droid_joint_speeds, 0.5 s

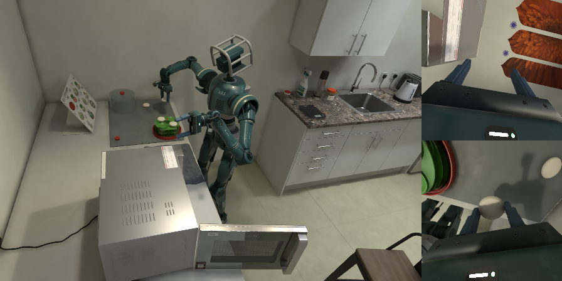R joints 85 106 -86 130 91 -89 10, 264 -429 1053, -1 0 -100, 24 -97 0, 54. L joints 42 44 -12 125 23 -70 122, 560 291 1309, 100 -1 -9, 9 -2 100, 88. Torso joints 484. Base. Camera 1120 1242 2056, -51 -63 -59, -82 56 11

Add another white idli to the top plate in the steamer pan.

[-0.05, -0.82, 0.10, 0.00, -0.02, -0.09, 0.59, 0.56, 0.00, 0.00, 0.00, 0.00, 0.00, 0.00, 0.00, 0.20, 0.000, 0.000, 0.000, 0.000]
